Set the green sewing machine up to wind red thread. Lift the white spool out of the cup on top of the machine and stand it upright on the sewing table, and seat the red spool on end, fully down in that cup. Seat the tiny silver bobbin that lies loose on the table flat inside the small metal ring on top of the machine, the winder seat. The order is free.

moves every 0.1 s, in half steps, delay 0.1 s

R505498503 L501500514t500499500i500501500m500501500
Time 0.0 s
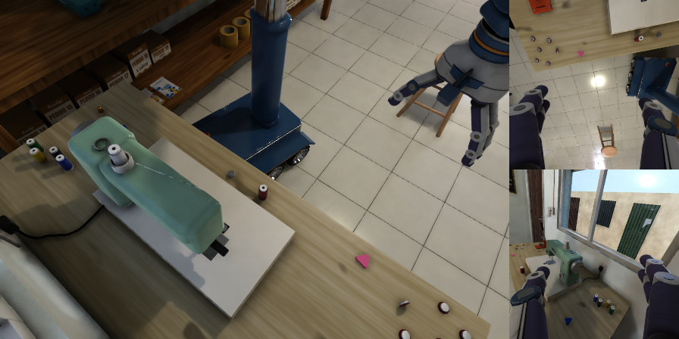C557 R384590460507510401404473491126t500425646i512574647m488574647e410515555 L577596332504600505438498579126t500575645i512426647m488426647e564555409

L489494514500504500500t500488500i500512500m500512500
L468502518505508496500t500488500i500512500m500512500
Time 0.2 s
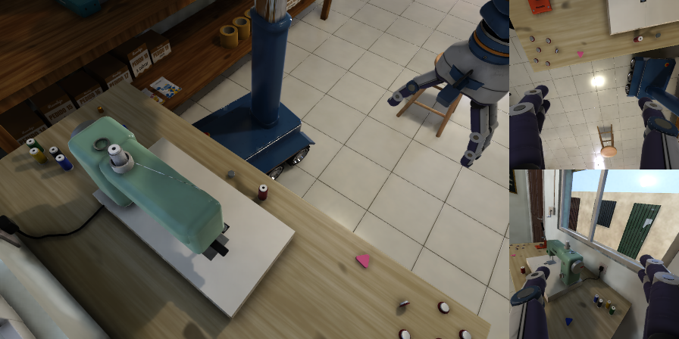C557 R384590459507510401404473491126t500425646i512574647m488574647e410514555 L577595332503600505438498579126t500574646i512427647m488427647e564555409

L439508520508516495500t500490500i500511500m500511500
L416512520513522494500t500493500i500511500m500511500
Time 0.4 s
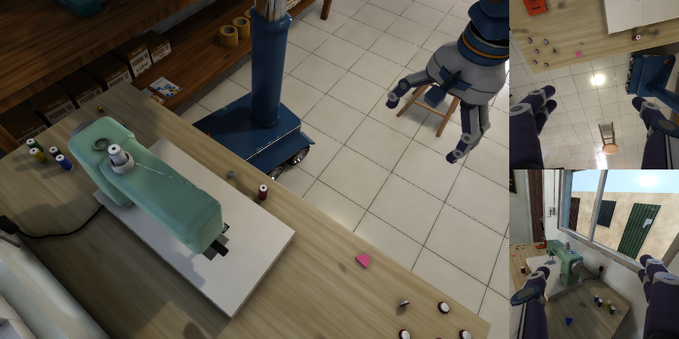C557 R384590460507510401404473491126t500425646i512574647m488574647e411514555 L572595332505600507442498581109t500564646i512437647m488437647e563554409

L404514520515528495500t500494500i500511500m500511500
L402514520517530494500t500494500i500511500m500511500
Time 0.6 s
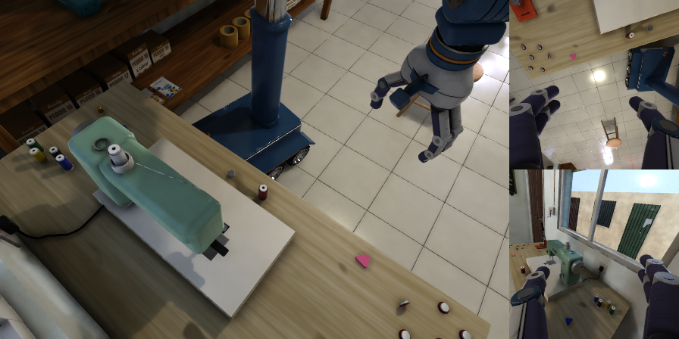C557 R385590460507510401404473491126t500425646i512574647m488574647e411514555 L563597333509599511449495586099t500560646i512444647m488444647e562553409

L410512521518532497500t500494500i500511500m500511500
L416512520519532500500t500493500i500511500m500511500
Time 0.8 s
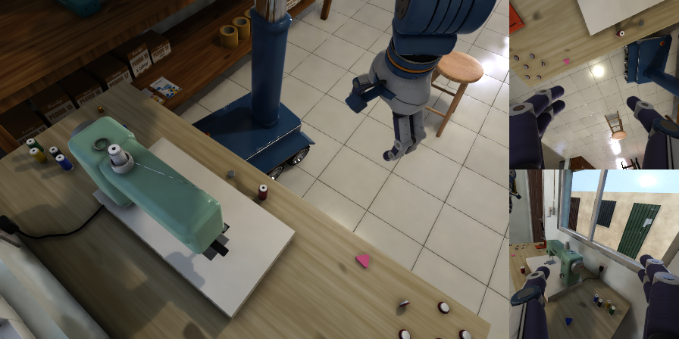C557 R384590460507510401404474491126t500425646i512574647m488574647e411514555 L552598333513598516459490591089t500556646i512450647m488450647e556550407

L419512519519534500500t500492500i500511500m500511500
L420512520516534500500t500491500i500512500m500512500
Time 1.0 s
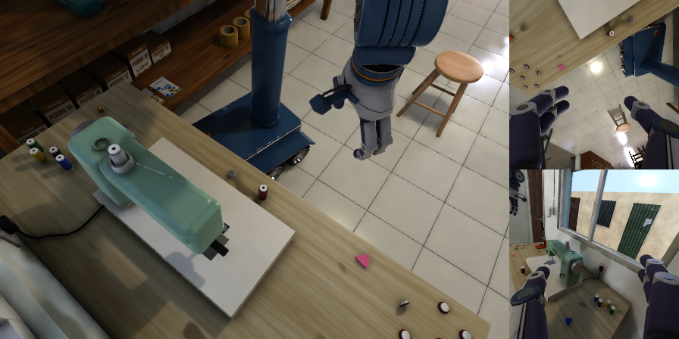C557 R384590460507510401404474491126t500425646i512574647m488574647e411514555 L543599334516596521470484594078t500552646i512457647m488457647e548549405

L422512521515534502500t500491500i500512500m500512500
L428510522514534504500t500491500i500510500m500510500
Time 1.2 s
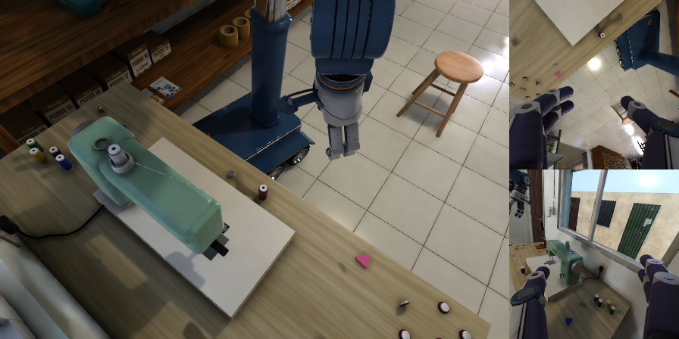C557 R384590460507510401404474491126t500425646i512574647m488574647e411514555 L534600334519595525482478596066t500547646i512464647m488464647e540548403

L430510523512534503500t500491499
L430510523511534504500t500489499
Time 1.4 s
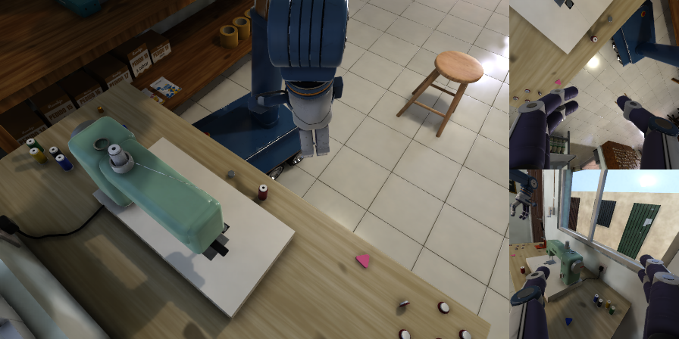C557 R384590460507510401404474491126t500425646i512574647m488574647e411514555 L526601334522594527495473596054t500541646i512470647m488470647e532549401

L429510525509536505500t500495500
L431510526505536508500t500494499i500507498m500507498
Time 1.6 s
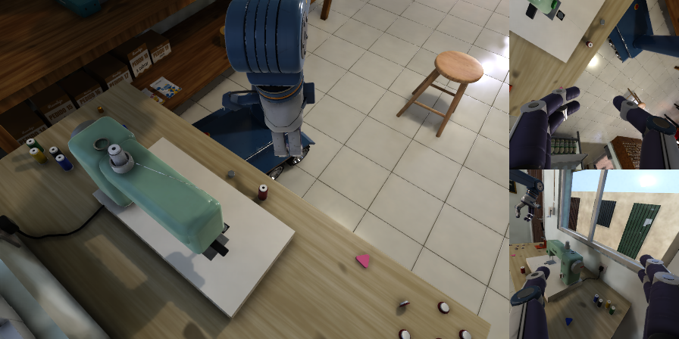C557 R384590460507510401404474491126t500425646i512574647m488574647e411514555 L518602334524593528508469595046t500535645i512472647m488472647e525551400

L434508528500534507500t500495500i500501500m500501500
L437508527498534508500t500495500
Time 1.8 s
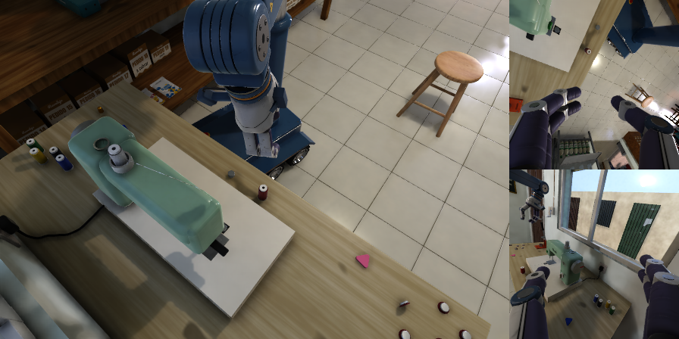C557 R384590459507510401404474491126t500425646i512574647m488574647e411514555 L509604335526593526521468592041t500532645i512475646m488475646e520551401

L435506524495536509500t500494499i500503499m500503499
L435508519493536508500t500499500i500499500m500499500
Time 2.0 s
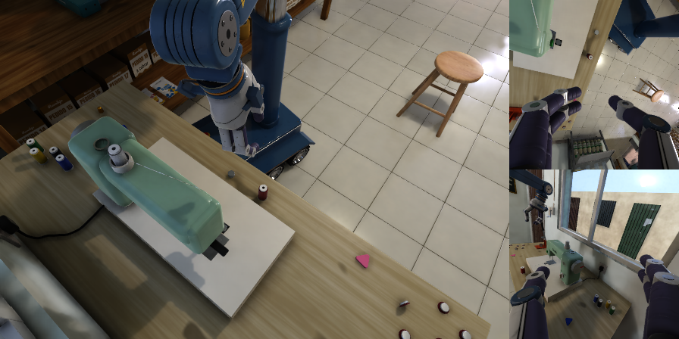C557 R384590460507510401404474491126t500425646i512574647m488574647e411514555 L501605336527594522535470589038t500529645i512474647m488474647e517548402

L436508518491534507500
L437508516490534508500
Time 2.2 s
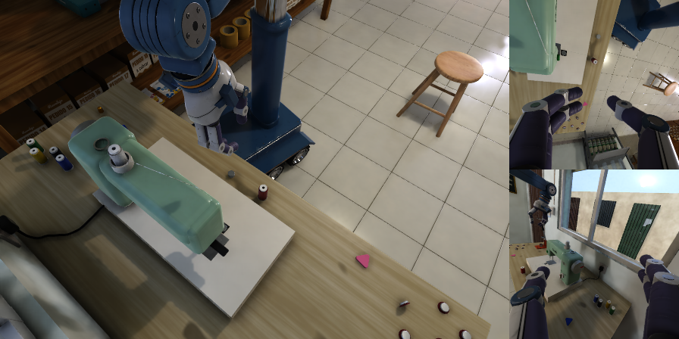C557 R384590460507510401404474491126t500425646i512574647m488574647e411514555 L494606336527595516547473584036t500528645i512475646m488475646e514545404

L435506515488534509500
L435506515484534507500
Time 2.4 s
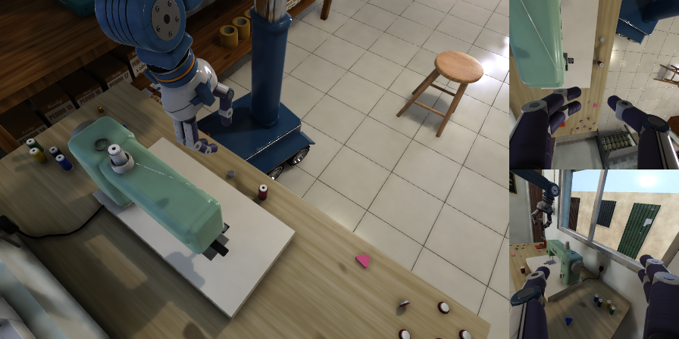C557 R384590459507510401404474491126t500425646i512574647m488574647e411514555 L485607337526596509559477578038t500528645i512473647m488473647e512542406

L436506513484532504500
L432508513482532503500
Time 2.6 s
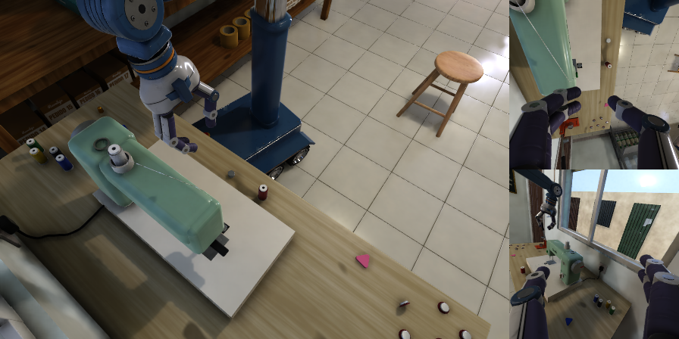C557 R384590460507510401404474491126t500425646i512574647m488574647e411514555 L478608337525597500569483571038t500529645i512473647m488473647e510538408

L430508512482532503500
L431506510481530505500
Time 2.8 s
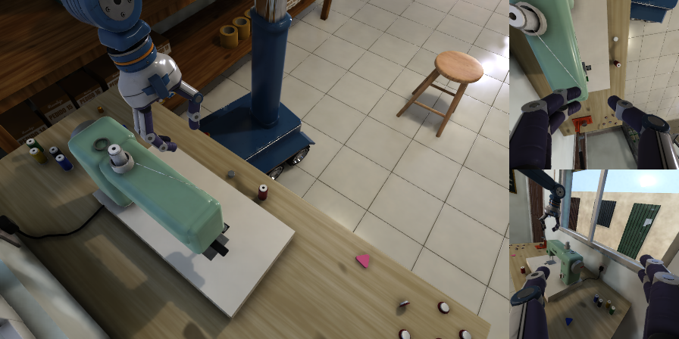C557 R384590460507510401404474491126t500425646i512574647m488574647e411514555 L469609338523597491577488563038t500529645i512473647m488473647e506536411

L428508511480530502500
L423510512478530501500
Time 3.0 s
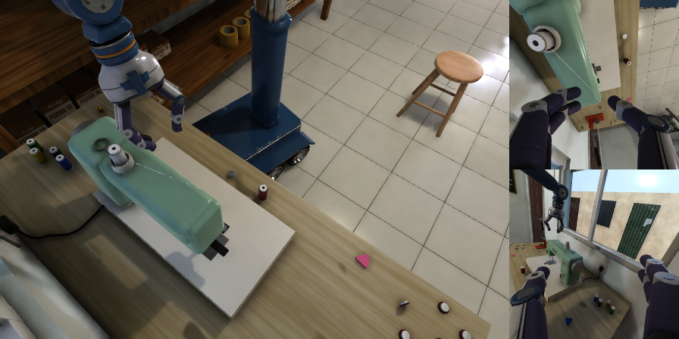C557 R384590460507510401404474491126t500425646i512574647m488574647e411514555 L461610338520596482584493555038t500529645i512473647m488473647e503534414

L416512512478530498500
L414514511479528499500
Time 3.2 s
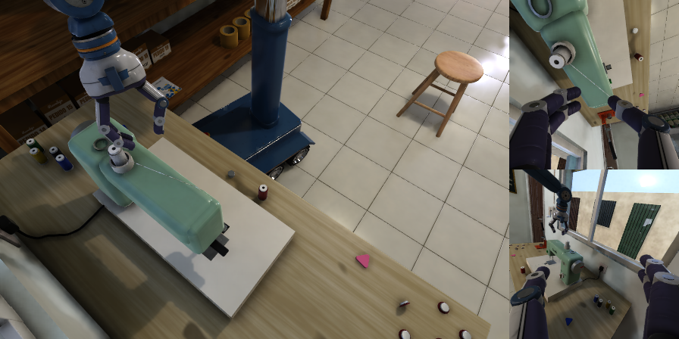C557 R384590460507510401404473491126t500425646i512574647m488574647e411514555 L452611339518594472589496545038t500529645i512473647m488473647e498533417

L427522510482524499500
L454530507488516500500
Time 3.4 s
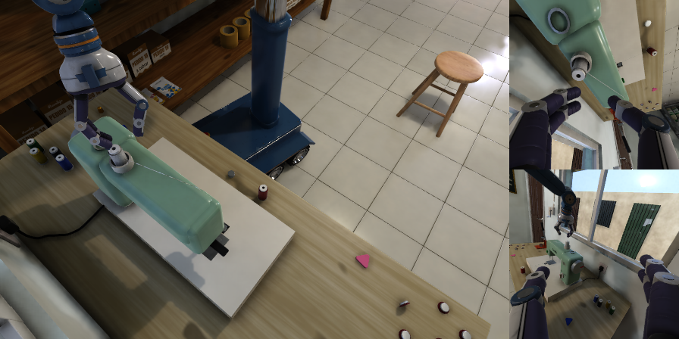C557 R384590460507510401404474491126t500425646i512574647m488574647e411514555 L442613339516592463593498536038t500529645i512473647m488473647e492533420

L479526504493508500500
L498516503
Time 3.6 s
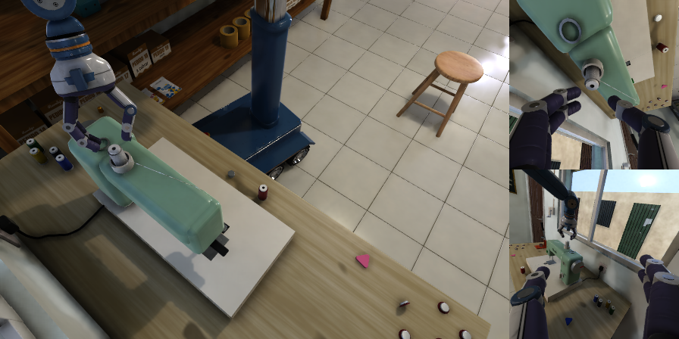C557 R384590460507510401404474491126t500425646i512574647m488574647e411514555 L437616340514590460595499531038t500529645i512473647m488473647e487535421

hold
L510500503499500502500
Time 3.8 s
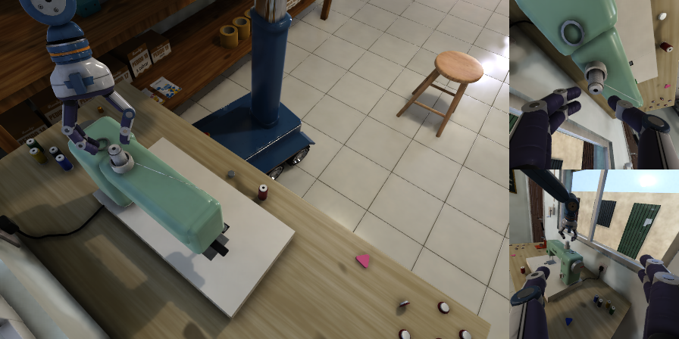C557 R384590460507510401404474491126t500425646i512574647m488574647e411514555 L436618340514590459595499531038t500529645i512473647m488473647e486536421

hold
hold
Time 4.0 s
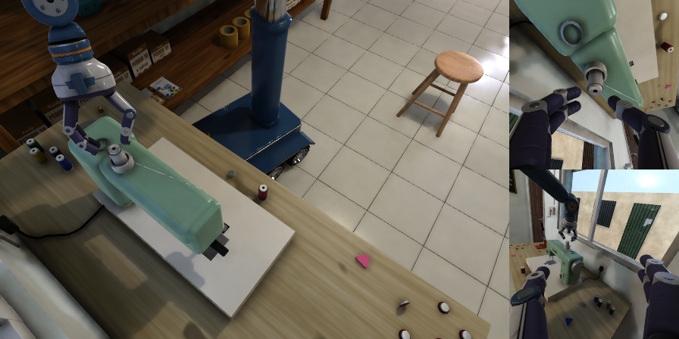C557 R384590460507510401404474491126t500425646i512574647m488574647e411514555 L436618340513590459595500530038t500529645i512473647m488473647e486536421

hold
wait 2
L511496504
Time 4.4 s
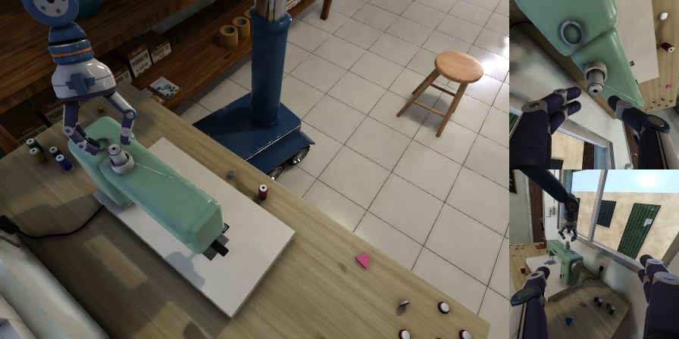C557 R384590460507510401404474491126t500425646i512574647m488574647e411514555 L436618339513590459595500530038t500529645i512473647m488473647e486535421

hold
L509496505
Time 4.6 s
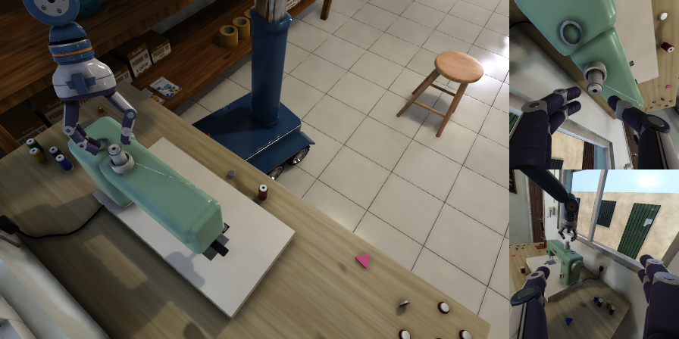C557 R384590460507510401404474491126t500425646i512574647m488574647e411514555 L437618340513590459595500530038t500529645i512473647m488473647e487535421

hold
hold
L510510503
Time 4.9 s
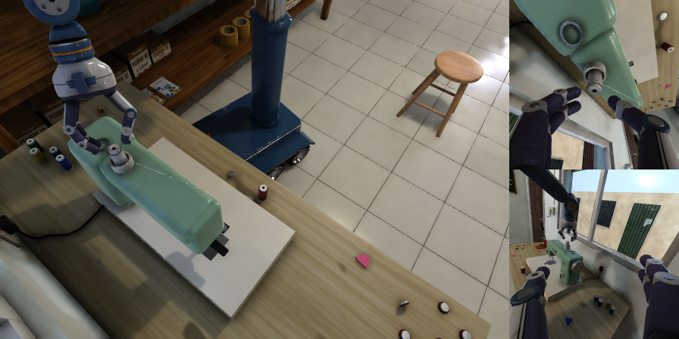C557 R384590460507510401404474491126t500425646i512574647m488574647e411514555 L437618340513590459595500530038t500529645i512473647m488473647e487535421

L510522503
L510530503
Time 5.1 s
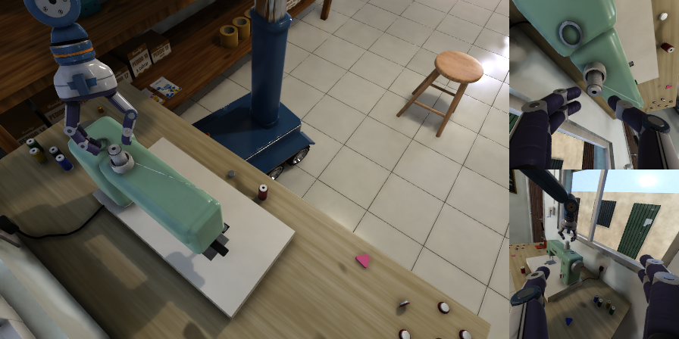C557 R384590460507510401404474491126t500425646i512574647m488574647e411514555 L437619340513590459595500530038t500529645i512473647m488473647e487535421

L510530503
L510524503t500497499i500503499m500503499
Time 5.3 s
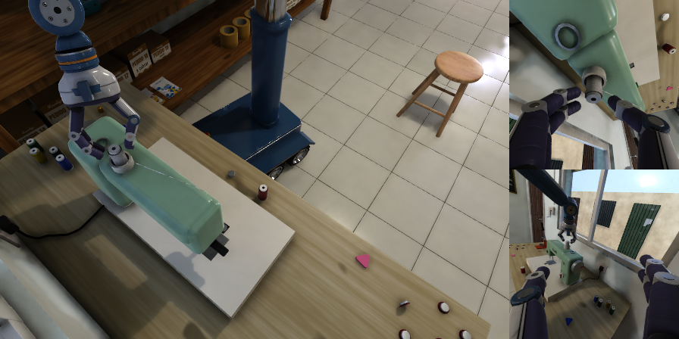C557 R384590460507510401404474491126t500425646i512574647m488574647e411514555 L437623340513590459595500530038t500529645i512473647m488473647e486537421

L510514503t500497500i500502500m500502500
Lt500496499i500503499m500503499
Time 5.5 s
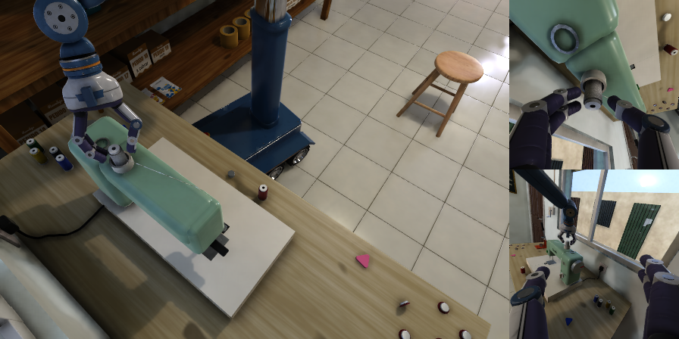C557 R384590460507510401404474491126t500425646i512574647m488574647e411514555 L437625340513590459595500530036t500527645i512474646m488474646e486538420

Lt500492498i500507498m500507498
L507498504t500499500i500501500m500501500
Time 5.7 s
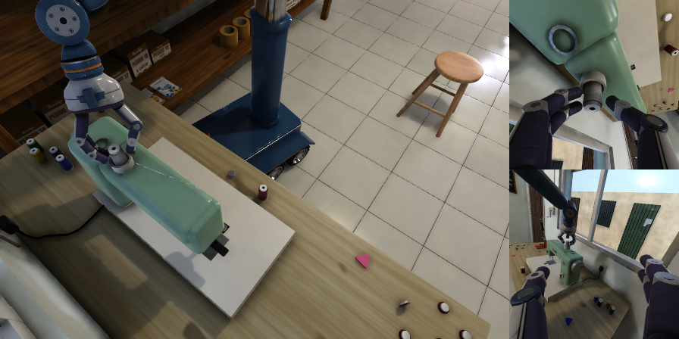C557 R384590460507510401404474491126t500425646i512574647m488574647e411514555 L437626340513590459595500530032t500525644i512476646m488476646e486538420

Lt500497500i500503500m500503500
Lt500494502i500507502m500507502
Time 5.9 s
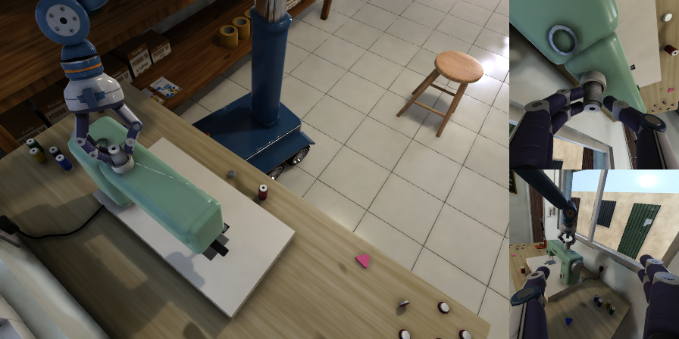C557 R384590460507510401404474491126t500425646i512574647m488574647e411514555 L437626340513590459595500530027t500522644i512478645m488478645e486538420

Lt500499500i500501500m500501500
Lt500494499i500505499m500505499
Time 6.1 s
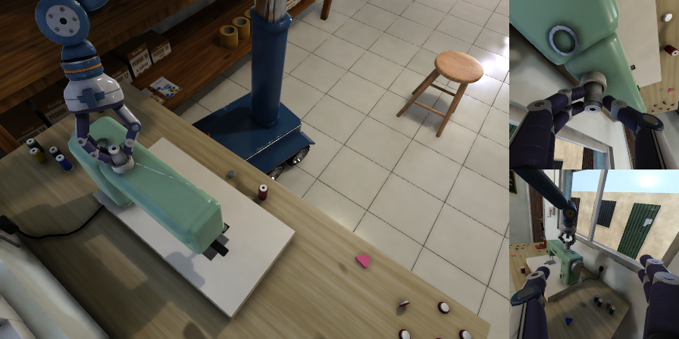C557 R384590460507510401404474491126t500425646i512574647m488574647e411514555 L437626340513590459595500530022t500520645i512481647m488481647e486538420

Lt500489496i500508497m500507497
L508496502
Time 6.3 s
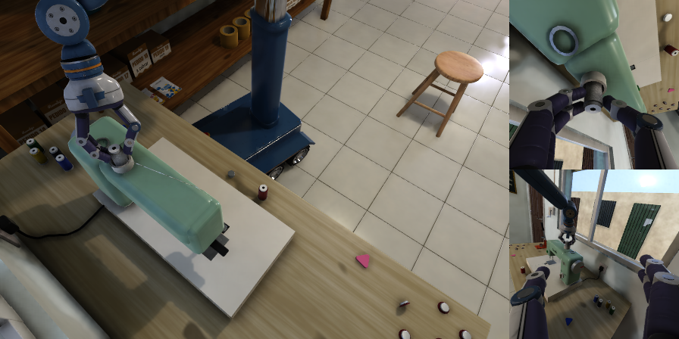C557 R384590460507510401404474491126t500425646i512574647m488574647e411514555 L437626340513590459595500530021t500519645i512481646m488481646e486538420

L508486502t500489496i500510497m500509497
L510474506500500500500
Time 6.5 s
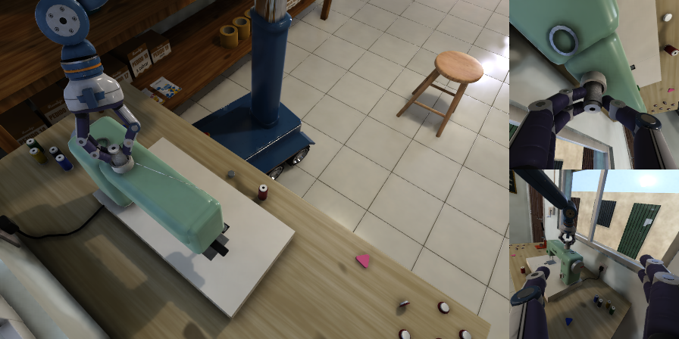C557 R384590460507510401404474491126t500425646i512574647m488574647e411514555 L437626340513590459595500530020t500518645i512481646m488482646e486538420

L516454519
L527442537500502500500t500489496
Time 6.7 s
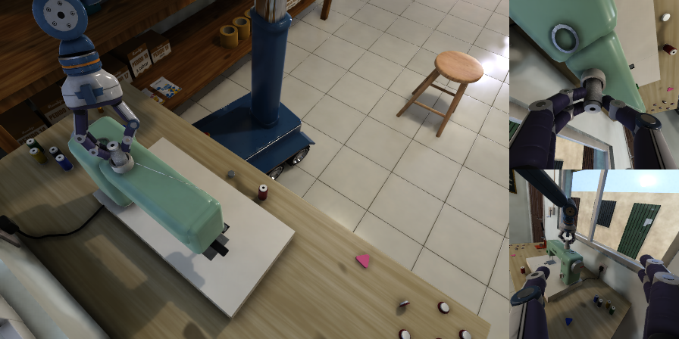C557 R384590459507510401404474491126t500425646i512574647m488574647e411514555 L438623340513590459595500530019t500518645i512482646m488482646e486537420

L540458566500506500500
L553488587500508500500
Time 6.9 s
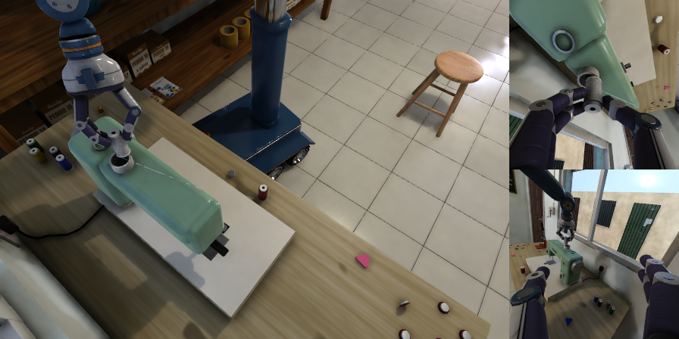C557 R384590459507510401404474491126t500425646i512574647m488574647e411514555 L440617345512590459596500528019t500518645i512482646m488482646e490531423

L557522592498510499500
L554548586501510498500
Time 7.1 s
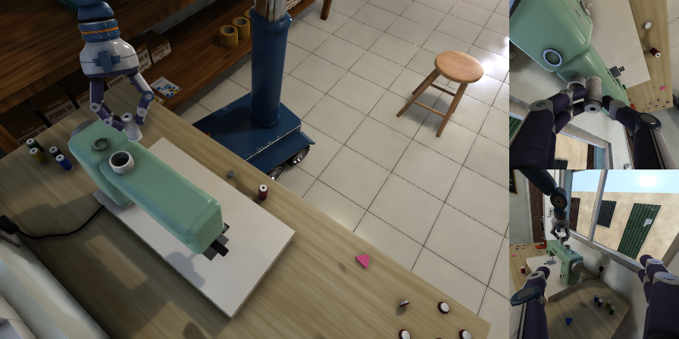C557 R384590460507510401404474491126t500425646i512574647m488574647e411514555 L445617354510590458597501525019t500518645i512482646m488482646e495524427

L550568576501512498500
L546578567501512498500
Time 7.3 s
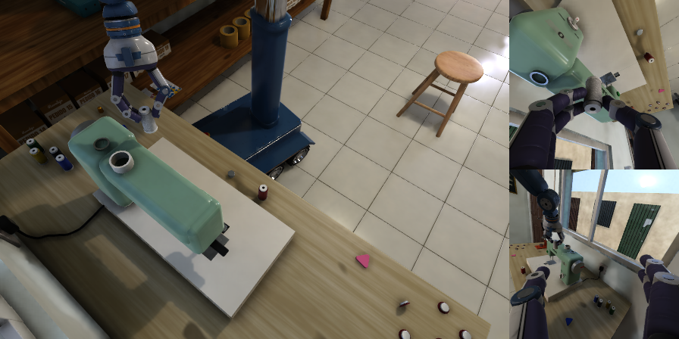C557 R385590460507510401404473491126t500425646i512574647m488574647e411514555 L450623363509590457598500521019t500518645i512482646m488482646e500520429

L544584563501512498500
L543590561501514498500
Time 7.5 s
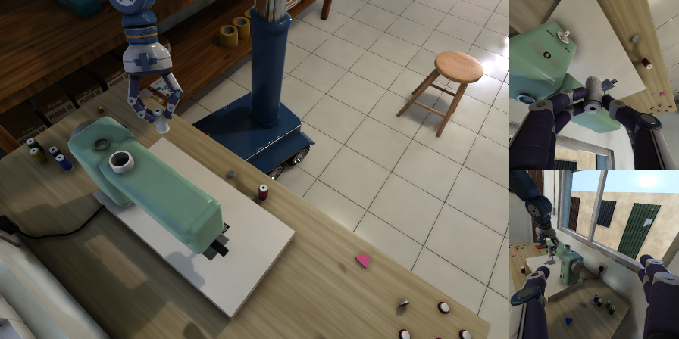C557 R384590460507510401404474491126t500425646i512574647m488574647e411514555 L454632370507590457599500516019t500518645i512482646m488482646e501519429

L541592557501514498500
L540596554501514498500
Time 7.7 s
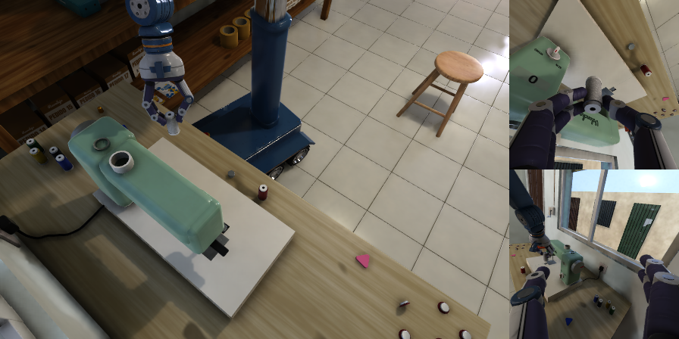C557 R384590460507510401404474491126t500425646i512574647m488574647e411514555 L457641376505590457599499510019t500518645i512482646m488482646e500521427

L539600551500514500500
L536600549500512500500
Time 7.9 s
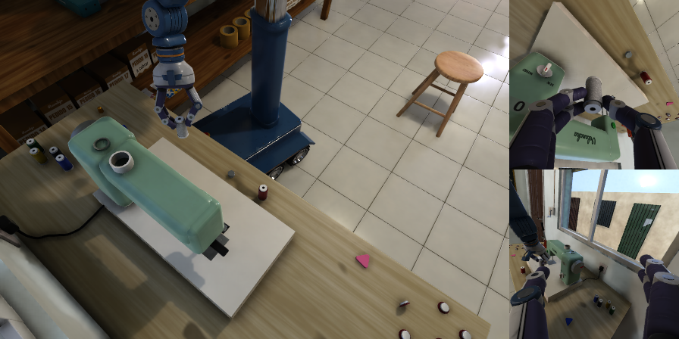C557 R384590460507510401404474491126t500425646i512574647m488574647e411514555 L461652381503590457600499505019t500518645i512482646m488482646e497524425

L532600547500512500500
L529600545500512500500
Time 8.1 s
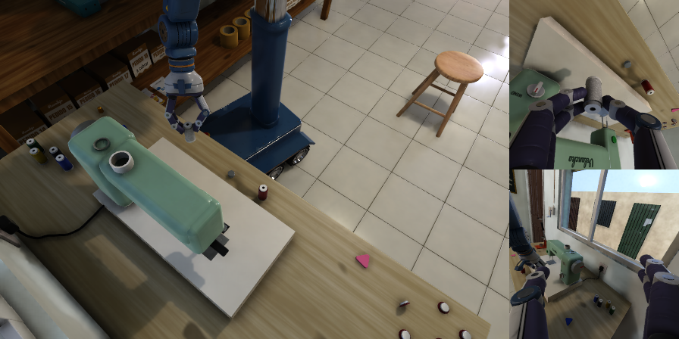C557 R384590460507510401404474491126t500425646i512574647m488574647e411514555 L463662386501590457600499501019t500518645i512482646m488482646e493530421

L527600540500512500500
L523594532500510500500
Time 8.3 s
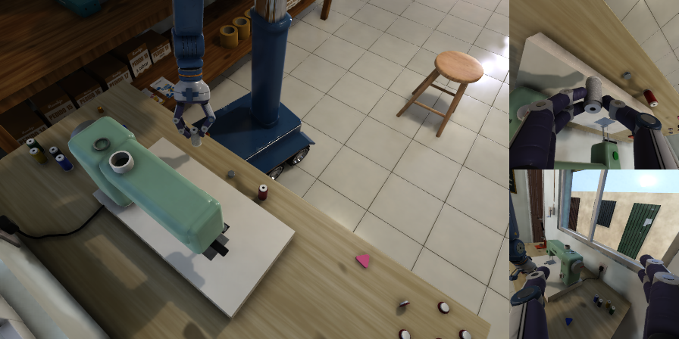C557 R384590460507510401404474491126t500425646i512574647m488574647e411514555 L466673390499590457600499496019t500518645i512482646m488482646e487538419

L517580522
L511558513499504502500
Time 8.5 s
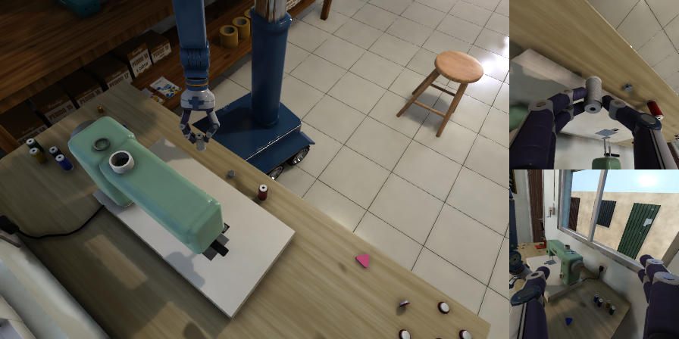C557 R384590460507510401404474491126t500425646i512574647m488574647e411514555 L467683393498590457600499493019t500518645i512482646m488482646e482547417

L508534507
L507516504
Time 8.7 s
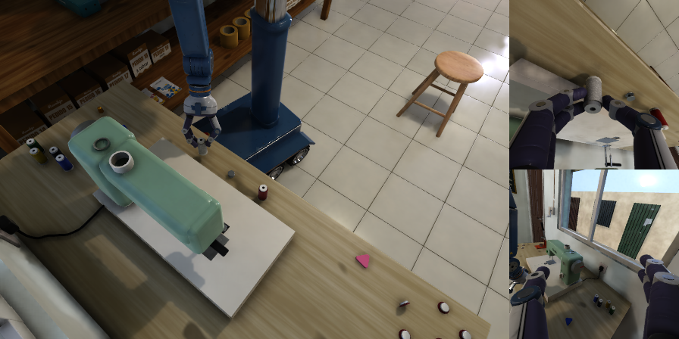C557 R384590460507510401404474491126t500425646i512574647m488574647e411514555 L468688394497590457600500492019t500518645i512482646m488482646e478553416

L504504500500500500500
hold
